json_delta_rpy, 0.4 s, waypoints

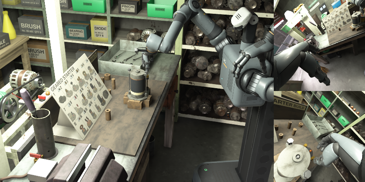R 543 -147 1012, 0 -4 -100, 7 -100 4, 33, tips 17 22 124, 26 72 125, 6 72 125, -13 40 67. L 208 422 1249, 0 1 -100, -100 0 0, 96, tips 17 13 122, 29 -106 123, 6 -107 125, -18 -107 121. Base. Camera 736 1583 1848, -7 -87 -49, -100 8 -1

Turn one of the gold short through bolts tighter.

{"right": {"position": {"x": 0.2, "y": -31.5, "z": 49.9}, "rotation": {"roll": 0.3, "pitch": -0.4, "yaw": 18.3}, "grip": 0.88, "thumb": {"thumb_x": 1.0, "thumb_y": -25.9, "thumb_z": 1.1}, "index": {"index_x": 3.1, "index_y": 28.3, "index_z": 0.2}, "middle": {"middle_x": 0.0, "middle_y": 29.3, "middle_z": 0.1}, "ring": {"ring_x": -0.2, "ring_y": -0.2, "ring_z": -0.3}}, "left": {"position": {"x": -0.6, "y": 0.5, "z": 0.1}}}
